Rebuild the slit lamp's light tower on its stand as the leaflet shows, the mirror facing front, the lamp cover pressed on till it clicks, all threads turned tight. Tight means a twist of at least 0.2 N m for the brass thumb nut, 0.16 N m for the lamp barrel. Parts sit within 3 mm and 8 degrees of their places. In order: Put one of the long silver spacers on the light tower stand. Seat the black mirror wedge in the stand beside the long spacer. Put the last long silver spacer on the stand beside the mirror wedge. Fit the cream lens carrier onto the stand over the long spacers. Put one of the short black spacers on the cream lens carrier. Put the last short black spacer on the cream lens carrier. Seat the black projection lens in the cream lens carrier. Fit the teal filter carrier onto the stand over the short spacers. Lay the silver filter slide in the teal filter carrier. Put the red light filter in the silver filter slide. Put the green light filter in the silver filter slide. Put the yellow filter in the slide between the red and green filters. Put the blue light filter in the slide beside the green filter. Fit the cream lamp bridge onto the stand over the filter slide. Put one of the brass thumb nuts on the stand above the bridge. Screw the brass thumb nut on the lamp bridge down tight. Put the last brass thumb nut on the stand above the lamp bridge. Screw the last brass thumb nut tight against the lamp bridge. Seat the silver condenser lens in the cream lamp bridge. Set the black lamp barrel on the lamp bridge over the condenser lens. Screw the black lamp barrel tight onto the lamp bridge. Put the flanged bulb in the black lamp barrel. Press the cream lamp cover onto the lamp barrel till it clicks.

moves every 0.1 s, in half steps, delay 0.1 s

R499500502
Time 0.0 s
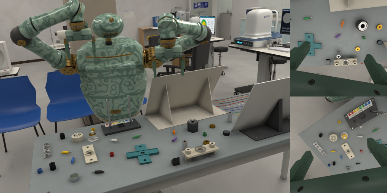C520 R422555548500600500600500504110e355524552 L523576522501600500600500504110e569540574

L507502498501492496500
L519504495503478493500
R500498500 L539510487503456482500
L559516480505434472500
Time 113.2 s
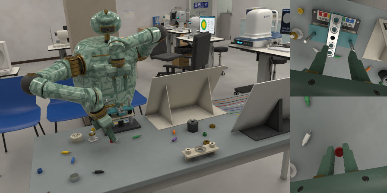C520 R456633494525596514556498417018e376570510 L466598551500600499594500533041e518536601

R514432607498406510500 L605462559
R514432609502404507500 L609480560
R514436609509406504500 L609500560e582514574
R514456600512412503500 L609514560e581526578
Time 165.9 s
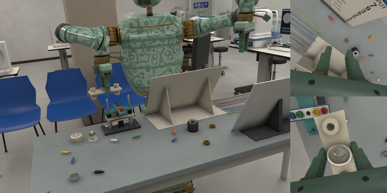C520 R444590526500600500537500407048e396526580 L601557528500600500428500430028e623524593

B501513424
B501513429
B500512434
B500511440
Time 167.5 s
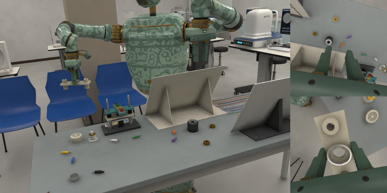C520 R408590560500600500498500400048e385526628 L553557500500600500407500464031e599524551

R566504487500488500500 L507568499500502500500
R592506481500482500500 L511594497
R610510477500478500500 L513612496500502500500
R614510476500476500500 L513616496
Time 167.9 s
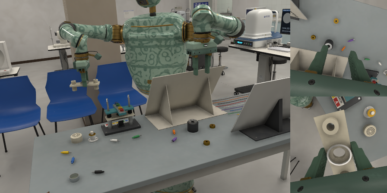C520 R423592557500600500508500400048e389526621 L555573499500600500406500465042e602532551

R616510477500476500500 L511618497499502501500
R616510477499478499500 L510616499
R612514478499478499500 L511616497499502501500
R602516480499480499500 L513618496500502500500
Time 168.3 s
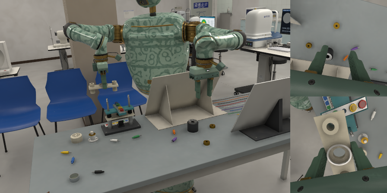C520 R447595552500600500525500403048e399527607 L557598498500600500406500467042e605545552

R576514483500484500500 L513618496500504500500
R548512489500490500500 L511618497
R521506496 L510614499
R506500500 L508604497497502500500e487542504
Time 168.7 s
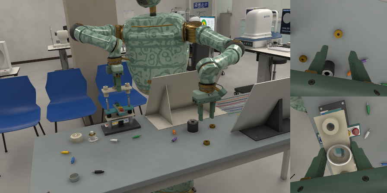C520 R461598548500600500534500406048e410529598 L560623497500600501405501469042e604557553

L506580497
L504552499
L503524500
hold
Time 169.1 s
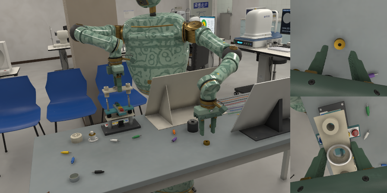C520 R461598548500600500534500406048e410529597 L561638497500600500405500469042e601565554

hold
L500498500
hold
R500502503
R500508503
R497514503
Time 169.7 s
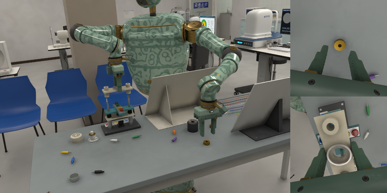C520 R461598548500600500534500406048e410529597 L561638497500600500405500469042e601565554

R499520501
R500524503
R501524501
R500534500
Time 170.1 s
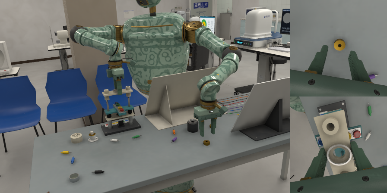C520 R461602549500600500534500406048e410532597 L561638497500600500405500469042e601565554

R500550500
R501554501
R501542501499498499500
R503528500
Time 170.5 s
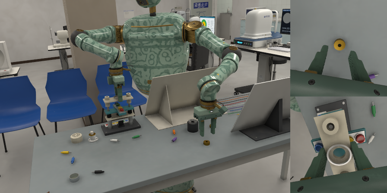C520 R460612549500600500534501406048e411537596 L561638497500600500405500469042e601565554

R503522500
R503516500
hold
hold
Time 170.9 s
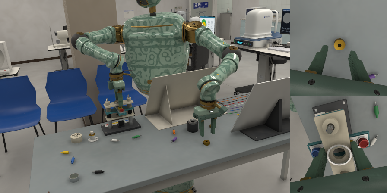C520 R460617549500600500534500406048e411540596 L561638497500600500405500469042e601565554

R503506500500500500512 L499518499
L497536500
L497544500
R499496501 L500540500499500501500
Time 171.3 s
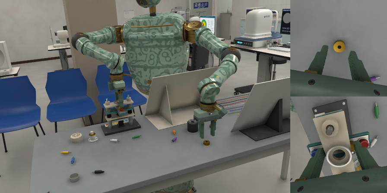C520 R461618549501600500534500406060e411541596 L560642497500600500405500469042e600567554

R499480501 L499530501
R499464501 L499520501500500500460
R501456501 L500510500500500500460
R500460503 L500502500500500500460
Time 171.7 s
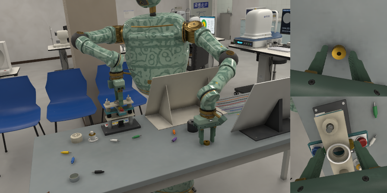C520 R461614549500600500534500406060e411539596 L560649497500600500405500469040e597570555

R499474501
hold
hold
hold
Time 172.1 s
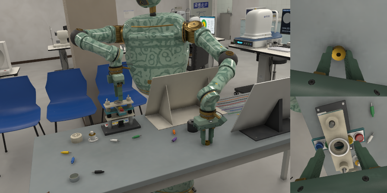C520 R461609549501600500534500406060e410535597 L560649497500600500405500469025e597571555

R501500501
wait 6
L499500501
hold
hold
L500500500
R499496501 L500496500
R490484501500506500500 L499482501
R475470503500514500500 L496460504500496500500
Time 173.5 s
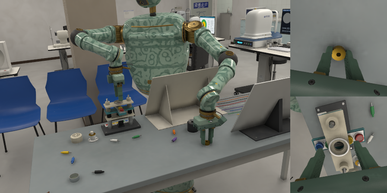C520 R460609549500600500534500406060e410535597 L560649497500600500405500469025e597571554

R441460509500530500500 L482432513500480500500
R408460510500546500500 L466412526500462500500
R385480510500558500500 L446402537500442500500
R378506512500562500500 L435402545503430500500e504448487
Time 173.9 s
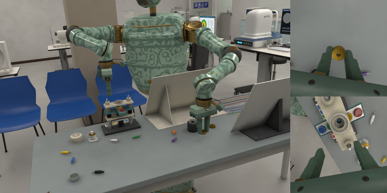C520 R446601550500600500509500400060e403532603 L555634500500600499412499452025e601565554

R377528513500562500500 L429404548503424500500
R378538512500562500500 L429404548504422501500
R381542512500562500500 L431404550503422500500
R381542512500562500500 L431404550503422500500
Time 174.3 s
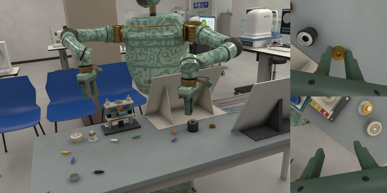C520 R421607553501600500465500406060e392535615 L541614509500600499450499414025e601555551

R384542512500560500500 L428404550503422500500
R391538510499556501500 L428404550503422500500
R417528507499542501500 L429404548503422500500
R445518504499528501500 L429404548503422500500
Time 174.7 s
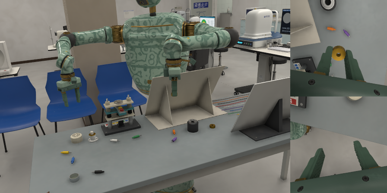C520 R397616555500600500429500429060e386541623 L526595519500600499503499400025e594542547

R473508501 L429404548503422500500
L428406550503422500500
L425422553501418499500
R501498501500500500500 L422446555500414500500
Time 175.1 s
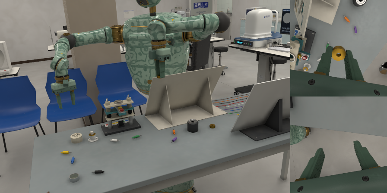C520 R392618555500600500424500435060e386543624 L511576529500600500556500417025e583524546

L418472557500410500500
L418492557501408501500
L422516553501414501500
L431540547500424500500
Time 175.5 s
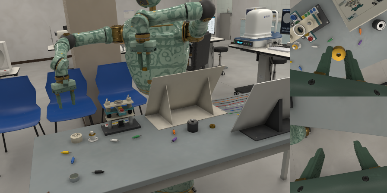C520 R392618556500600500424500435060e386542624 L495571540501600500595499468025e567510549

L441570540499434501500
L448596536500440503500
L455606531500448503500
L460602528500456503500
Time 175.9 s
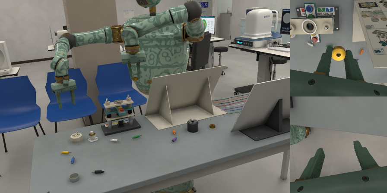C520 R392618556500600500424500435060e386542624 L481590549501600500598499518025e550513551

L472580523499468501500
L483554514499482501500
L494528506501492501500
L499510501501498501500
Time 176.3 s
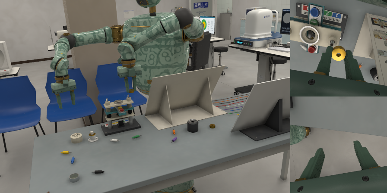C520 R392618556500600500424500435060e386542624 L477602552501600500594499534025e543517551

L500500500
hold
hold
hold
L497500500500492500500
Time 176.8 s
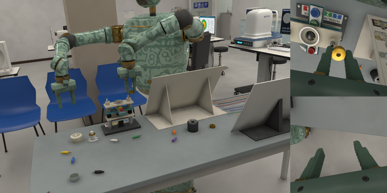C520 R392618556500600500424500435060e386542624 L477603552500600500594500534025e543518551

L493500501500480500500
L487500501500464500500
L483500500500456500500
L484500499500460500500
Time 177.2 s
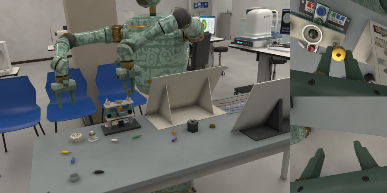C520 R392618556500600500424500435060e386542624 L475603552500600501586499550025e541518552

L489500500500470500500
L496502501499468501500
L499506501499466501500
L501512501500476500500
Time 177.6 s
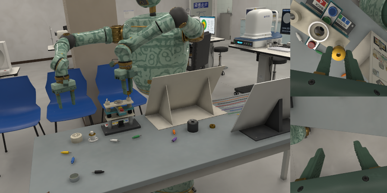C520 R392618556500600500424500435060e386542624 L473603552500600500571500570025e538516554

L501518501
L501520501
L501518501
L500510500
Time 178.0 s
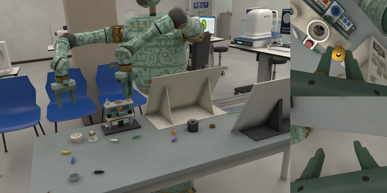C520 R392618556500600500424500435060e386542624 L473607552500600501566500575025e537517554

hold
hold
hold
L503506500500550500500
L503506500500600500500
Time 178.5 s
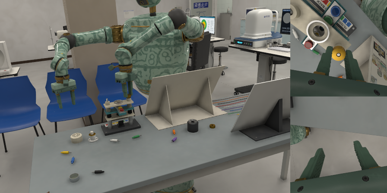C520 R392618556500600500424500435060e386542624 L473607552500600500566500575025e536518554

L501506499499624501500e514536483
L501506499499626501500
L500506500499626501500
L500506500500626500500
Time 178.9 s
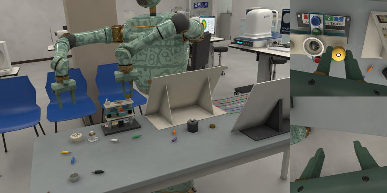C520 R392618556500600500424500435060e386542624 L473607552500600500600500507025e539524551

L500506500500628500500
L500504500499626501500
L500504500499628501500
L500504500500626500500
